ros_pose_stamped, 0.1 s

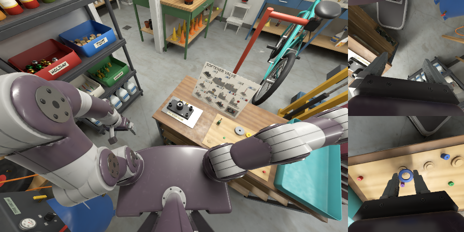R 125 -462 57, 0 0 -100, 56 83 0, 39. L 234 246 281, 0 0 -100, 0 100 0, 94. Base. Camera 5 -4 859, 48 -1 -88, -3 -100 0
right_pose: {position: {x: 0.1251, y: -0.4620, z: 0.0570}, orientation: {x: -0.295, y: -0.956, z: 0.001, w: 0.002}}
right_gripper: {position: 0.0391}
left_pose: {position: {x: 0.2340, y: 0.2461, z: 0.2811}, orientation: {x: 0.000, y: 1.000, z: 0.001, w: 0.000}}
left_gripper: {position: 0.0940}
base: {forward: 0.0000, left: 0.0000, turn_left: 0.000}

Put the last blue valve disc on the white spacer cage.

right_pose: {position: {x: 0.1540, y: -0.4330, z: 0.0742}, orientation: {x: -0.294, y: -0.956, z: -0.001, w: 0.002}}
right_gripper: {position: 0.0352}
left_pose: {position: {x: 0.2341, y: 0.2465, z: 0.2811}, orientation: {x: 0.000, y: 1.000, z: 0.000, w: 0.000}}
base: {forward: -0.0001, left: 0.0000, turn_left: 0.000}
